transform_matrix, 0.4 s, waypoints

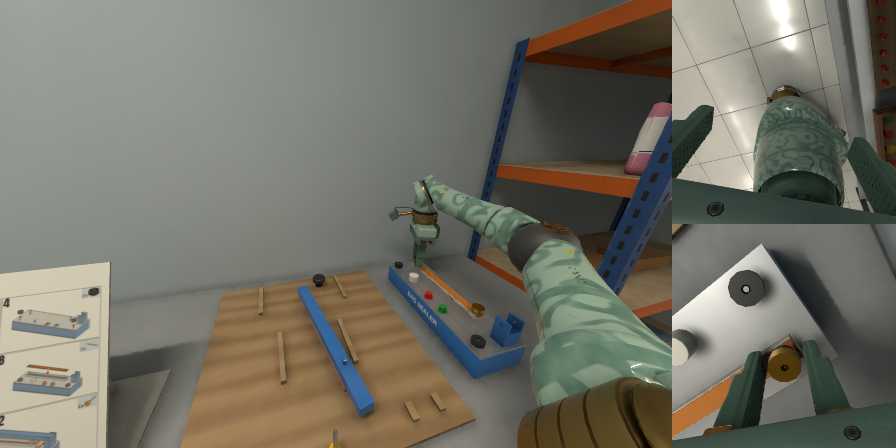R 466 -677 83, 1 0 -100, 61 -79 0, 32. L 331 350 63, -7 -1 -100, 49 -87 -3, 110. Base. Head -46 20. Camera 223 -67 422, 65 -67 -35, -72 -70 0
right matrix: 0.795 0.607 0.008 0.466 0.607 -0.795 0.001 -0.677 0.007 0.004 -1.000 0.083; gripper: 0.032
left matrix: 0.867 0.493 -0.072 0.331 0.494 -0.870 -0.006 0.350 -0.066 -0.030 -0.997 0.063; gripper: 0.110
base: 0.000 0.000 0.000
head: -0.799 0.355

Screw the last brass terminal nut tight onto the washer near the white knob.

right matrix: 0.015 1.000 0.009 0.466 1.000 -0.015 0.004 -0.677 0.004 0.009 -1.000 0.083
left matrix: 0.867 0.493 -0.072 0.330 0.494 -0.870 -0.006 0.350 -0.065 -0.031 -0.997 0.063
